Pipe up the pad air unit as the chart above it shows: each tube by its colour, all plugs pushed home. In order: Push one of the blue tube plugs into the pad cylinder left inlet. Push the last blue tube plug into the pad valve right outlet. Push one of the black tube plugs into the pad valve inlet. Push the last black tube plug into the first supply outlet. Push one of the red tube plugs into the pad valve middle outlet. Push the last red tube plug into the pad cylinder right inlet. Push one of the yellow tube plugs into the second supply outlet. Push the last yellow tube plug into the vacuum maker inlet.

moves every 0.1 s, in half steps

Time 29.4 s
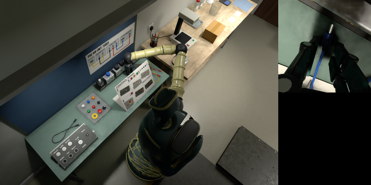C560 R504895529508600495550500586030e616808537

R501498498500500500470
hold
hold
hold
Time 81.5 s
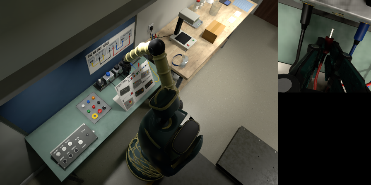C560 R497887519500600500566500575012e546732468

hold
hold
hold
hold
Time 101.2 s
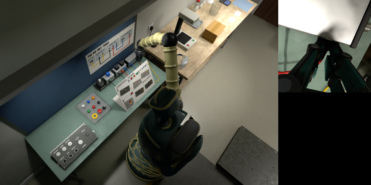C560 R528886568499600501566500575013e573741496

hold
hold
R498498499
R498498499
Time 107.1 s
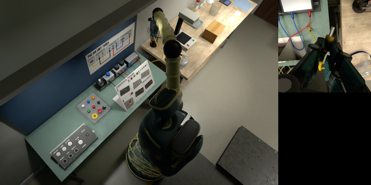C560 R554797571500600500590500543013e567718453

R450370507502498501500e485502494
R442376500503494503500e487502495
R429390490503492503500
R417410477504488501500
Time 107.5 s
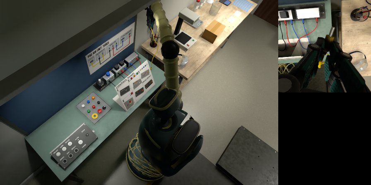C560 R541771571499600502589500546013e564718451

R406440460506484502500
R394464445505480504500
R385480431504476506500
R376490421504472506500e467496441
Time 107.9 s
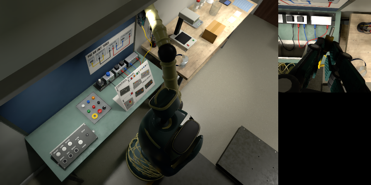C560 R523762562497600505582500557013e559717442

R368496408505472504500
R362498395505470504500
R361498386504470506500
R365500381502470507500
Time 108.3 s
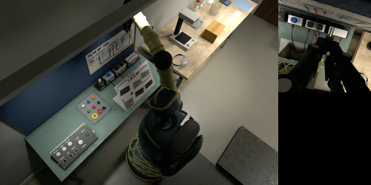C560 R490761539492599509566499575013e551717427

R371498383502470507500
R373500388502470505500
R377500394502472505500
R384502401502472507500
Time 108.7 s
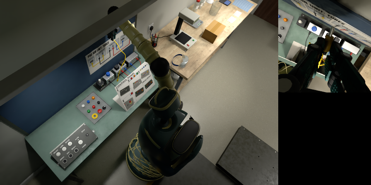C560 R463761515487599509549499587013e546718416

R394504411500472506500e491504490
R407506422500474506500e498500506
R421514436500478506500e503498514
R437528446499482504500e507498520
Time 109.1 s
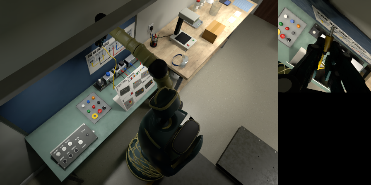C560 R445762499482598507533499594013e544718415

R455556455499486504500e510496519
R474584467499490502500e518494520
R494612476e515494510
R512630485498498499500e509496499
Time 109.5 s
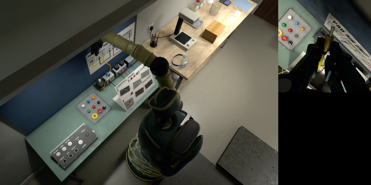C560 R436780490480598505524500597013e547718418

R527638491499500497500
R540638496500500496500
R550638497498500493500
R556636498497504490500e487506501
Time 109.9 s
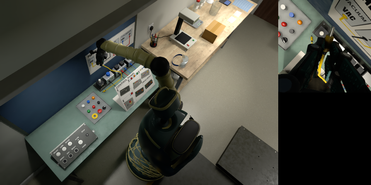C560 R444810488483598504524501597013e547717418

R561636502497512490500e487508512
R566638506497520490500e491506531
R572642512497528490500e476512529
R573642517497534490500
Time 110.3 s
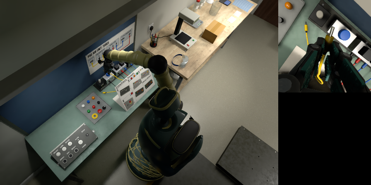C560 R458841489490599503537501593013e543719423

R567640515497538490500
R559636514496536492500
R552628515498532495500
R544614514498528495500
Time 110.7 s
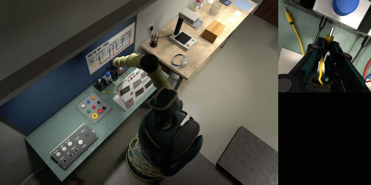C560 R471870493496600502560501580013e532726430

R529588509499518497500e455534530
R513562505500508500500e467526524
R503538503e478518518
R499522504e489510513
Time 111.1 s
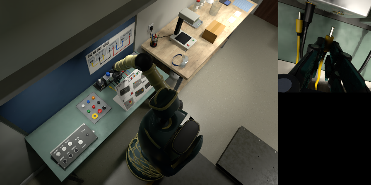C560 R475885494497600501567501575013e524732436

Re495504507
hold
hold
hold
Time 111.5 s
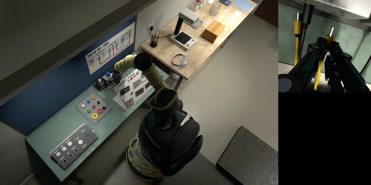C560 R475886495497600501566501575013e523733437

hold
hold
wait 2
R500500500
R499500502
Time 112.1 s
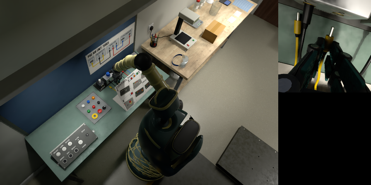C560 R475886495497600501566501575013e523733437

R496500505501500498500
R495500507
R494498504
R496498505
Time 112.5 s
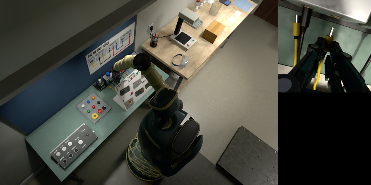C560 R474887496498600502566500575013e522734437

R496498505
R493500506
R491500507
R491500507
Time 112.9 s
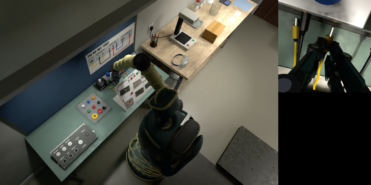C560 R473886497498600502566500575013e522734438

R491500507
R491500507
R491498507
R493498508
